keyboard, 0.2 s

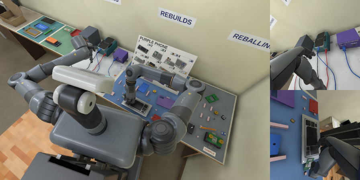R -43 803 441, -38 90 21, 21 31 -93, 23, tips 17 19 108, 26 73 109, 6 44 75, -13 40 67. L -316 701 734, 0 100 -1, 9 -1 -100, 96, tips 17 13 122, 29 -106 123, 6 -107 125, -18 -107 121. Base. Camera 843, 1 85 52, 100 -1 0

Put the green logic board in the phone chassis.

R> a1 f1 w2 i2 q13 l8
